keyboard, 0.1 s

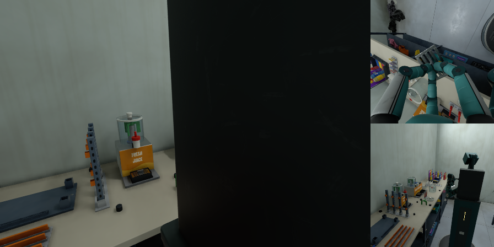R 446 243 547, 40 88 25, -89 44 -12, 1, tips 0 -8 151, 10 6 152, -5 3 151. Base. Camera 452, -1 24 97, 100 4 0

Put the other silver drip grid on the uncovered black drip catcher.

> x1 B 2 0 0.2
